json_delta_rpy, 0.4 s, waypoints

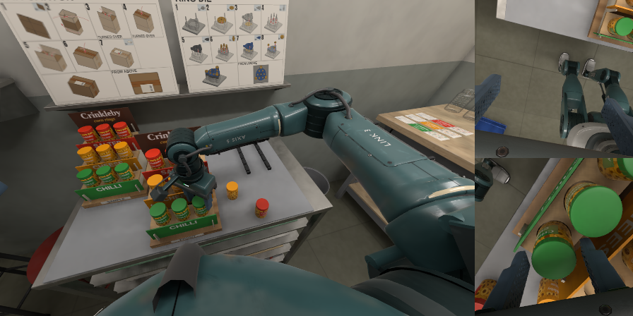R 387 20 133, 0 0 -100, 66 75 0, 56. L 296 294 393, 0 0 -100, 0 -100 0, 110. Base. Head -15 43. Camera 109 -22 548, 71 -19 -68, -26 -96 0

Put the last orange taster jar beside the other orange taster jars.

{"right": {"position": {"x": 7.0, "y": -12.3, "z": 30.0}, "rotation": {"roll": -0.1, "pitch": 0.3, "yaw": 0.2}}, "left": {"position": {"x": 0.0, "y": 0.0, "z": 0.6}}, "head": {"pan": -0.3, "tilt": 0.0}}
